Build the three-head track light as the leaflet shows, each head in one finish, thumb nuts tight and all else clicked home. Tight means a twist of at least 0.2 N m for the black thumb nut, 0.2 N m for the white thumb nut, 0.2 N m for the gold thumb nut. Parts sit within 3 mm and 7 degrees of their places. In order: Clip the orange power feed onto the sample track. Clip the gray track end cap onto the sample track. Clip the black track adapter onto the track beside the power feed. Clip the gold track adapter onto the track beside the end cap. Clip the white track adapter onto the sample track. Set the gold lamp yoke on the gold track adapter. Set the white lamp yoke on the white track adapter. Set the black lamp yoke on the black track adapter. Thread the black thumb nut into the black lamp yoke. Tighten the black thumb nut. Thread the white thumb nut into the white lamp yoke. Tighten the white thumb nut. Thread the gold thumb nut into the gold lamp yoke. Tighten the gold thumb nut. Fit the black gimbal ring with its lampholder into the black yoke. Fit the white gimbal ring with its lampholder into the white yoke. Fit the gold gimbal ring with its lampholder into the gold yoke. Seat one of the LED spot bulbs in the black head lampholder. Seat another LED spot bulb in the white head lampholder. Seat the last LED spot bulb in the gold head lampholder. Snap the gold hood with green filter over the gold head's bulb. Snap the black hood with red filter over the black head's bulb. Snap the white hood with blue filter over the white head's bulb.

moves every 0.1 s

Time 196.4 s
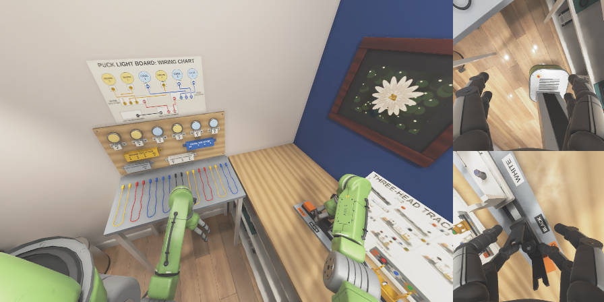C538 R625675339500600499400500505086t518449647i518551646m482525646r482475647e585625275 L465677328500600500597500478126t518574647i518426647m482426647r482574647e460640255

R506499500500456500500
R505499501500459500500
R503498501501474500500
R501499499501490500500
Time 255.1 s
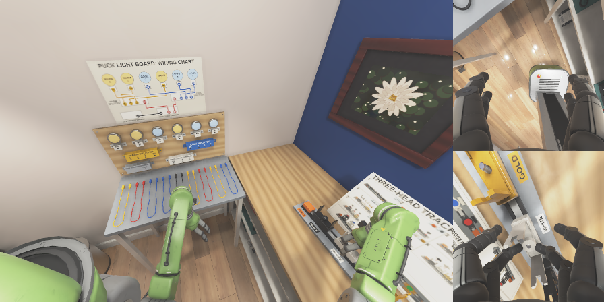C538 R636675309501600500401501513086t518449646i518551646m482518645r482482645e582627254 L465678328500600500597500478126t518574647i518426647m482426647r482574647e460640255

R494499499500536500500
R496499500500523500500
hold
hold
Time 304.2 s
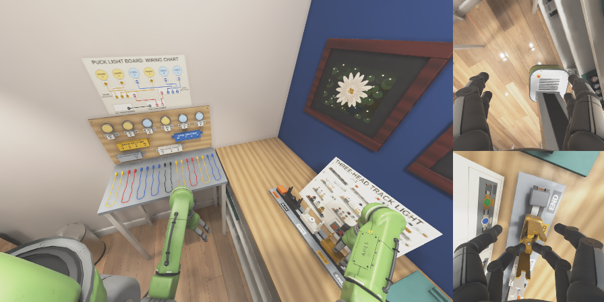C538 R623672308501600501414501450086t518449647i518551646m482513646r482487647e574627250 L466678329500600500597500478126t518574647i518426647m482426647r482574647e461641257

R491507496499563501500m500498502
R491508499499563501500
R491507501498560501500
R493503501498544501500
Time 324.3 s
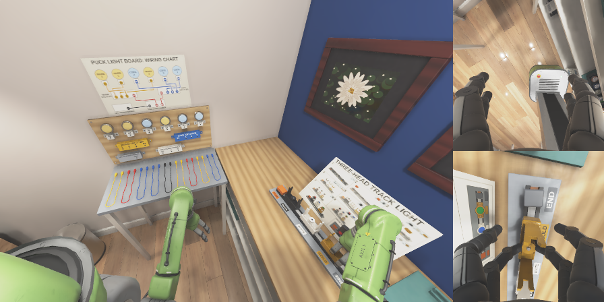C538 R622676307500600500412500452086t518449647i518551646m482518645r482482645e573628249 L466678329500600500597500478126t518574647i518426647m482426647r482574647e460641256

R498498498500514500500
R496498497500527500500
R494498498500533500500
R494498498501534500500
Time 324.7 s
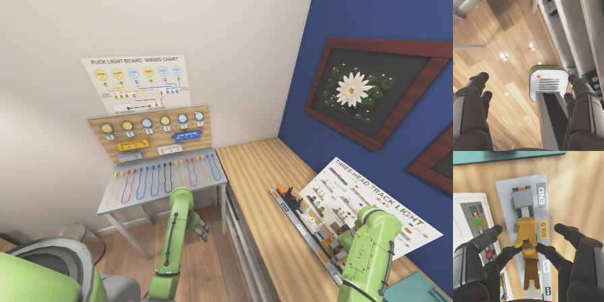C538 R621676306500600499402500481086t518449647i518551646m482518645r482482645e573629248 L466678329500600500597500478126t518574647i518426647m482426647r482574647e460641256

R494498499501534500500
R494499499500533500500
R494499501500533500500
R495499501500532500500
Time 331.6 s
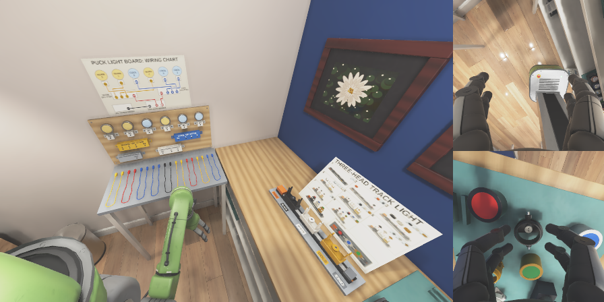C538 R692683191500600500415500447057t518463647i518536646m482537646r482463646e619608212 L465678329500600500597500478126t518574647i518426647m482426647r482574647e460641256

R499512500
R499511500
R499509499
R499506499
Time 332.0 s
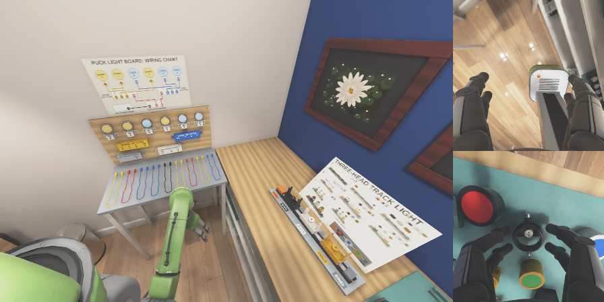C538 R692688191500600500415500447057t518463647i518536646m482537646r482463646e619610212 L465678329500600500597500478126t518574647i518426647m482426647r482574647e460641256

hold
R499500500
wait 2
Rt500505500i500495500m500495500r500505500
hold
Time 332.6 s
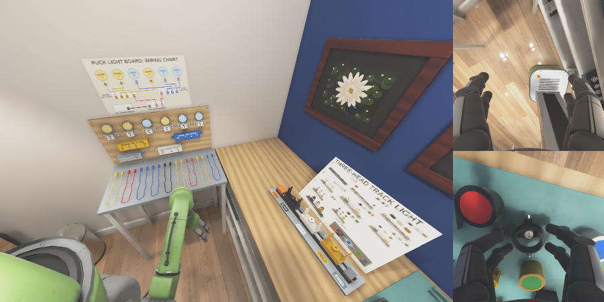C538 R692688191500600500415500447055t518464647i518536646m482536647r482464646e619610212 L465678329500600500597500478126t518574647i518426647m482426647r482574647e460641256

Rt500505500i500495500m500495500r500505500
Rt500505500i500495500m500495500r500505500
Rt500506500i500495500m500495500r500505500
Rt500502500i500500501m500495500r500505500
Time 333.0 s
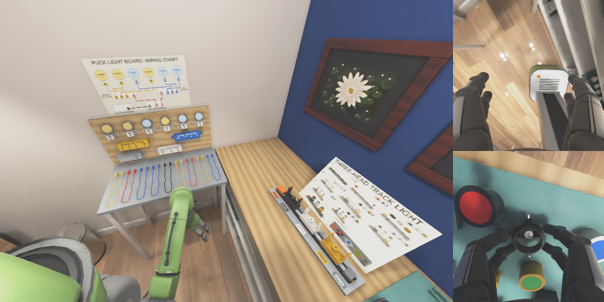C538 R692688191500600500415500447044t518470647i518531647m482530647r482470647e619610212 L465678329500600500597500478126t518574647i518426647m482426647r482574647e460641256

Ri500499500m500499500r500501500
Rt500515495i500479494m500480494r500519494
Rt500528489i500461483m500463484r500536484
Rt500536483i500452474m500452474r500547475
Rm500454475
Rm500454476
Rt499533485
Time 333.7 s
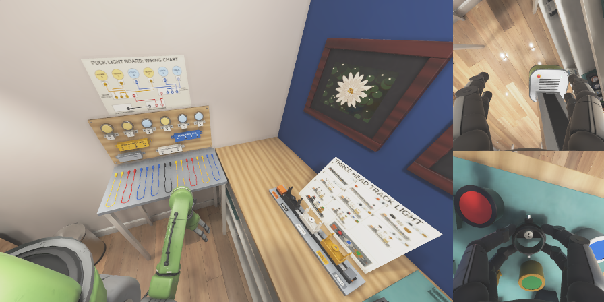C538 R692688191500600500415500447038t520474646i518528646m482527646r482474645e619610212 L465678329500600500597500478126t518574647i518426647m482426647r482574647e460641256

hold
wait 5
R499488500
R498477500
R497468503
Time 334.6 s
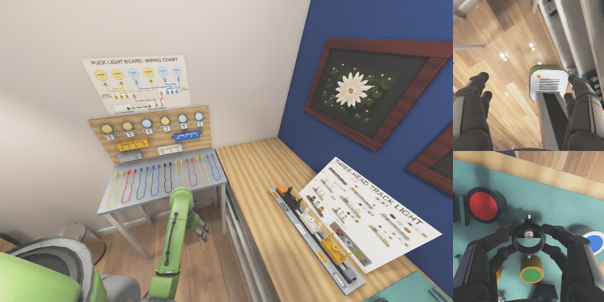C538 R692682192501600500415501447038t520474646i518528646m482527646r482474645e618609212 L465678329500600500597501478126t518574647i518426647m482426647r482574647e459641256

R494466507
R489471518
R483479529500501501500
R478485540
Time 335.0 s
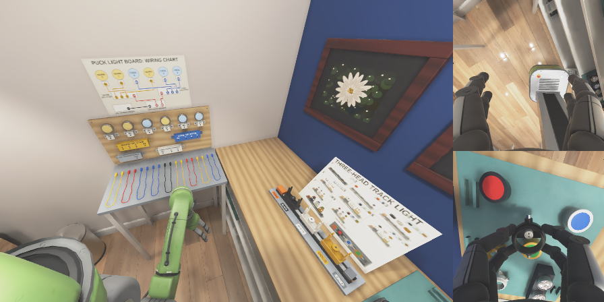C538 R687671200501600499415501447038t520474646i518528646m482527646r482474645e612609216 L465678329499600500597501478126t518574647i518426647m482426647r482574647e460641256

R474488547501501501500
R472490550501502501500
R472490550
R473490550500501501500t498533485i501453475m501454476r501544477
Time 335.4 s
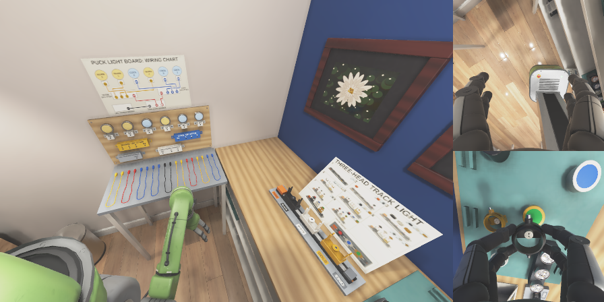C538 R677667221502600500414501449038t520474646i518528646m482527646r482474645e601613225 L465678329499600500597501478126t518574647i518426647m482426647r482574647e460641256

R473490550500502501500i501453475m501454476r501544477
R472489550i501453475m501454476r501545477
R472489550501502501500i501453475m501454476r501544477
R472490550i501453475m501454476r501544477
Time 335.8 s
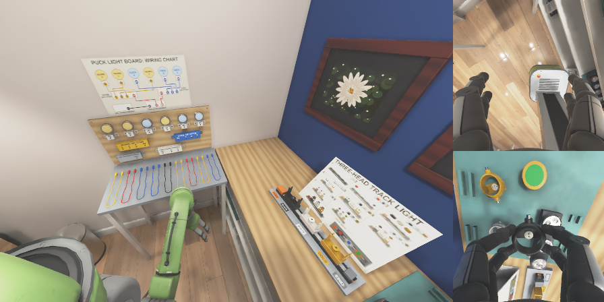C538 R666662242502600499413501451038t519474646i518528646m482527646r482474645e591614232 L465678329499600500597501478126t518574647i518426647m482426647r482574647e460641256

R472490549501502501500i501453475m501454476r501544477
R472490549i501453475m501454476r501544477
R472490549501502501500i501453475m501454476r501544477
R472489550500502501500i501453475m501454476r501544477e491502514
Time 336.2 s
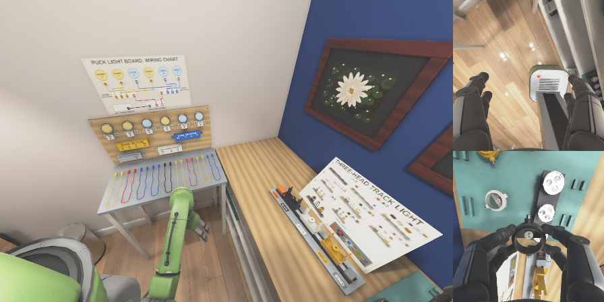C538 R655658262502600500411501454038t519474646i518528646m482527646r482474645e584614238 L466678329499600500597501478126t518574647i518426647m482426647r482574647e460641256

R473489550500502501500i501453475m501454476r501544477e494504514
R473490550501502501500i501453475m501454476r502544477
R473489549501502501500i502453475m502454476r502544477
R472489549501502500500i502453475m502454476r502544477
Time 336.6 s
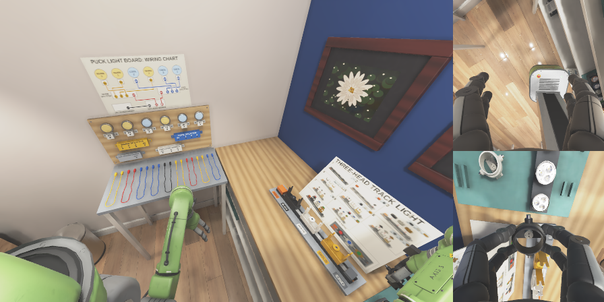C538 R644653283501600499410501456038t519474646i518528646m482527646r482474645e581614244 L465678329500600500597501478126t518574647i518426647m482426647r482574647e460640256

R472490549501502500500i502453475m502454476r502544477
R472493549i502453475m502454476r502544477
R473495549501502501500i502453475m502454476r502544477
R473498549i502453475m502454476r502544477e499494522
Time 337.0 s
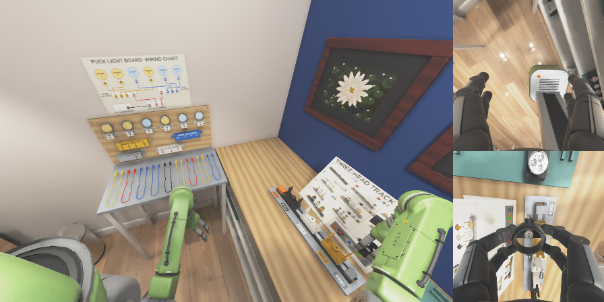C538 R633651305501600499409501459038t519474646i518528646m482527646r482474645e580613252 L466678329500600500597500478126t518574647i518426647m482426647r482574647e460640256

R472499549501502500500i502453475m502454476r502544477e498492524
R472499549501502500500i502453475m502454476r502544477e498493526
R472499549501502500500i502453475m502454476r502544477
R472499549501502500500i502453475m502454476r502544477
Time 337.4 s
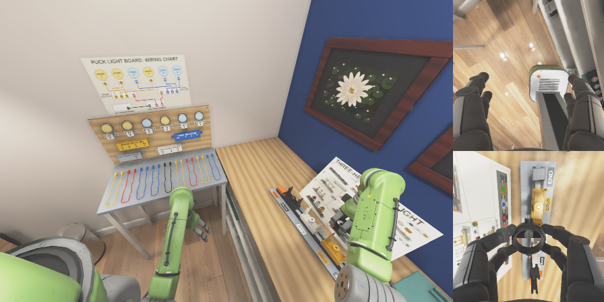C538 R621651326501600499408501462038t519474646i518528646m482527646r482474645e580610263 L466678329500600500597500478126t518574647i518426647m482426647r482574647e460641256

R473499549i502453475m502454476r502544477
R473499549501501500500i502453475m502454476r502544477
R473499549501502500500i502453475m502454476r502544477
R473499549i502453475m502454476r502544477
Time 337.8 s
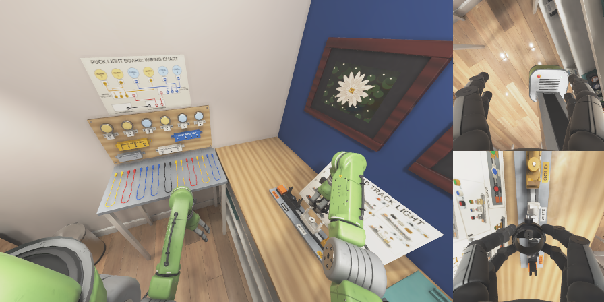C538 R610651347501600498407500464038t519474646i518528646m482527646r482474645e579608277 L465678328500600500597500478126t518574647i518426647m482426647r482574647e460641255

R473498549502501500500i502453475m502454476r502544477
R474499548502501500500i502453475m502454476r502544477
R476501545501502500500i502453475m502454476r502544477
R480507535i502453475m502454476r502544477
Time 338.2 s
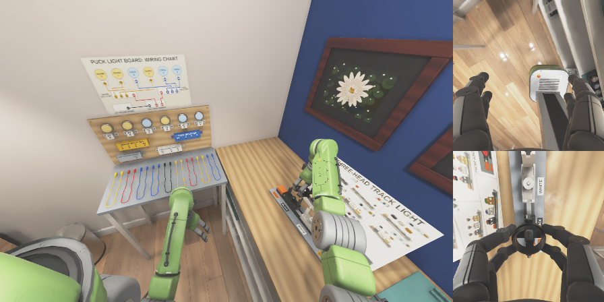C538 R599652366501600498406500466038t519474646i518528646m482527646r482474645e577603293 L466678328500600500597500478126t518574647i518426647m482426647r482574647e460641255

R486513524i502453475m502454476r502544477
R493517513i502453475m502454476r502544477
R498516505i502453475m502454476r502544477
R500511500i502453475m502454476r502544477
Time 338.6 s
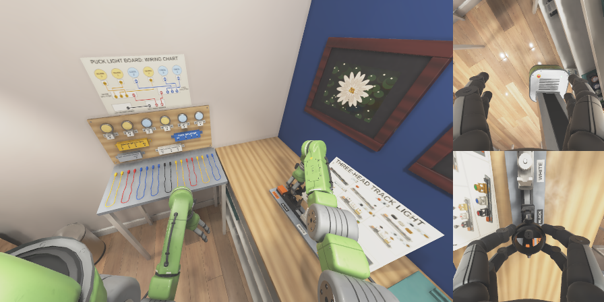C538 R596659372501600498406500466038t519474646i518528646m482527646r482474645e575602298 L466678328500600500597500478126t518574647i518426647m482426647r482574647e460641255

Ri502453475m502454476r502544477
Ri502453475m502454476r502544477
Ri502453475m502454476r502544477
Ri502453475m502454476r502544477
Ri502453475m502454476r502544477
R501499498i502453475m502454476r502544477
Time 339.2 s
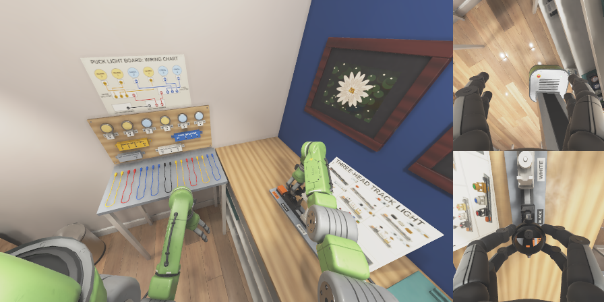C538 R597659372501600499406501466038t519474646i518528646m482527646r482474645e575603298 L466678328500600500597500478126t518574647i518426647m482426647r482574647e460641255

R501499497i502453475m502454476r503544477
Ri502453475m503454476r503544477
R500499498i503453475m503454476r503544477
Ri503453475m503454476r503544477
Ri503453475m503454476r503544477
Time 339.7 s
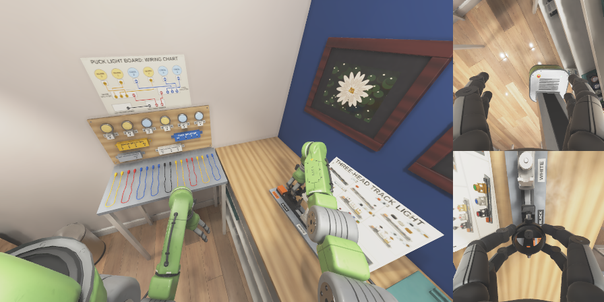C538 R597659371501600499406501466038t519474646i518528646m482527646r482474645e576603298 L465678328500600500597500478126t518574647i518426647m482426647r482574647e460641255

R500500499501501500500i503453475m503454476r503544477
R501503498t498532486i503453475m503454476r503544477
R501505498i503453475m503454476r503544477
R501505498500501500500i503453475m503454476r503544477
